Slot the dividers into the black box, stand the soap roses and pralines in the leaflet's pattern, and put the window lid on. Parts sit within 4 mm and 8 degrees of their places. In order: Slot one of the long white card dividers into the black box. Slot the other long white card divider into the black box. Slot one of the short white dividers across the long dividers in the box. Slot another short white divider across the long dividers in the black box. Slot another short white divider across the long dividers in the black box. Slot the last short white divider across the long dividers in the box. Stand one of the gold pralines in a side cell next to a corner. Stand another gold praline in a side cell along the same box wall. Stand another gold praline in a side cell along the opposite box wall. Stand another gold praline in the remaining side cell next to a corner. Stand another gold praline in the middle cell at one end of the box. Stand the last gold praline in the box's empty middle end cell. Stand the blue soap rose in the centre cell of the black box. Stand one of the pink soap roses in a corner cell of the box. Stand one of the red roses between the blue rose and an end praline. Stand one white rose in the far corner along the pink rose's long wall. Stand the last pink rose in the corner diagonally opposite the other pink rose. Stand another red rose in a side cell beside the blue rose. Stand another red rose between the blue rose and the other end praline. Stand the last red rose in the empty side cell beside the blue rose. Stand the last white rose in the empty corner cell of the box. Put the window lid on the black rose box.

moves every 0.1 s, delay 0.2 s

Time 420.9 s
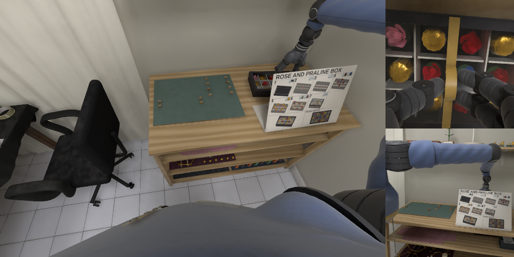C556 R638656450496600502400496500014t500482677i515519678m485518678e651538344 E494557

R499489498t500479500i500519500m500520500
R499479499t500486500
R499468499
R495463498500500499500e496485502
R479469490499500499500e497486501
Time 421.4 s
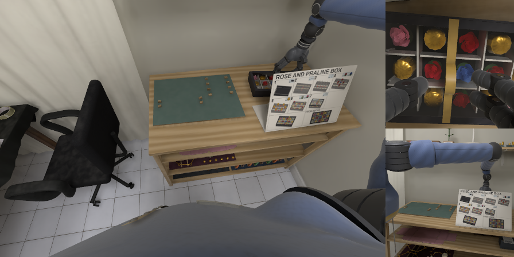C556 R638651450496600502400496500057t500459677i515539678m485539679e652536343 E494557

R462480482499500499500e499491500
R453489478499500499500e501496498
R451493478499500499500e498496501
R451495477e494489504
R450495476499500499500e492489506
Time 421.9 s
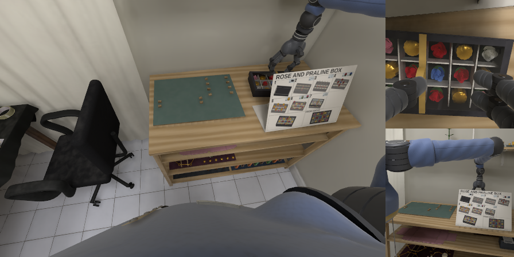C556 R621639443498600502400498500060t500458677i515540678m485541678e654528340 E494557

R450495477e492494507
R453496478499500500500e491497508
R459496480498500500500
R466496483e490494508
R475497489e489486507
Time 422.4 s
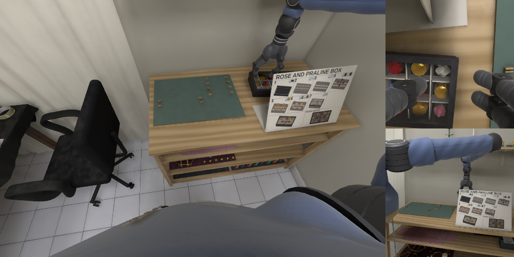C556 R595637431500600501400500500060t500458677i515540678m485541678e651523341 E494557

R483497492
R491498495
hold
R500498499
hold
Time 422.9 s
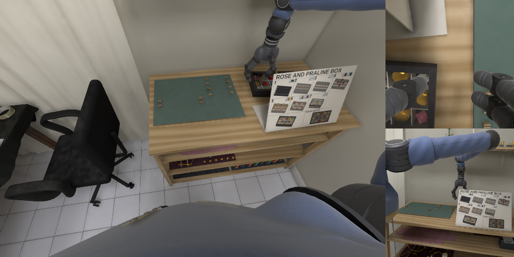C556 R586637427500600500400500500060t500458677i515540678m485541678e648518344 E494557

hold
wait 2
R498498499
hold
R499498499
hold
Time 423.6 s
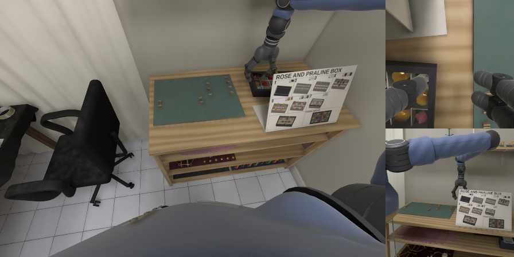C556 R585637427500600500400500500060t500458677i515540678m485541678e648518344 E494557

hold
hold
hold
hold
hold
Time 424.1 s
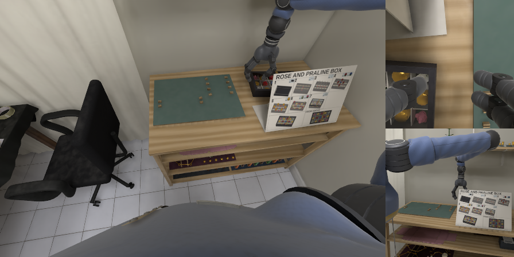C556 R585637427500600500400500500060t500458677i515540678m485541678e648518344 E494557

hold
hold
hold
hold
hold
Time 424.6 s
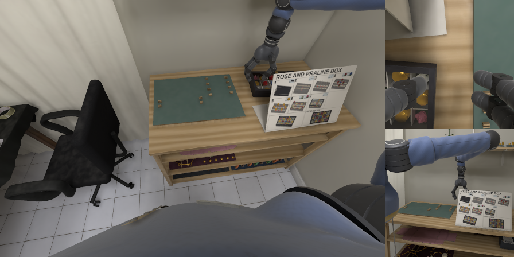C556 R585637427500600500400500500060t500458677i515540678m485541678e648518344 E494557

done
